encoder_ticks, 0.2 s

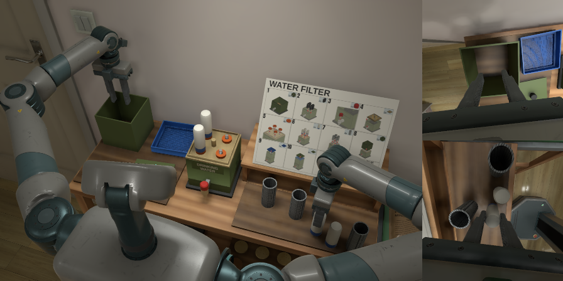R joints 100 61 -107 124 -90 81 -22, 489 -319 103, -1 0 -100, -100 9 1, 35. L joints 99 51 -94 70 -86 94 -157, 697 466 198, 0 0 -100, 6 -100 0, 46. Torso joints 746. Base. Camera -257 -295 1175, 64 27 -72, 35 -94 -4
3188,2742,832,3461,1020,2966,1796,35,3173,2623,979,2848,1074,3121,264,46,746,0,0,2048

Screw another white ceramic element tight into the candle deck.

3271,2739,851,3456,1107,3021,1779,0,3175,2623,979,2847,1075,3123,264,46,744,0,0,2048
